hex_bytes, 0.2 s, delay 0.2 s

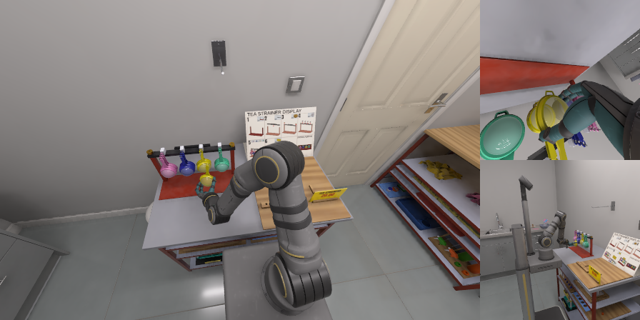R -148 604 425, 1 3 100, -83 56 -1, 65, tips 13 0 105, 18 77 105, 4 79 105. Base. Head -8 47. Camera 1554, 0 73 68, 100 0 0

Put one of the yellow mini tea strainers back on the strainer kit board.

8C569D8C1A0F9E39CD5F9800800800800800800800800800800800800800800
